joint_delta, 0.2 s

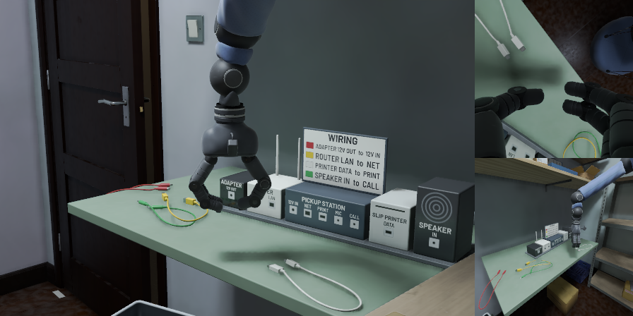R joints 95 47 -127 116 -58 -10 10, 621 -289 103, 0 0 -100, -82 58 0, 28, tips 0 -26 159, 15 24 160, -15 24 160. Torso joints 917. Base. Camera -67 -1240 474, 58 78 -22, 80 -60 0

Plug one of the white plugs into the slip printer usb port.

R483545525455489511285500t500500500i500500500m500500500 T496 B500500500
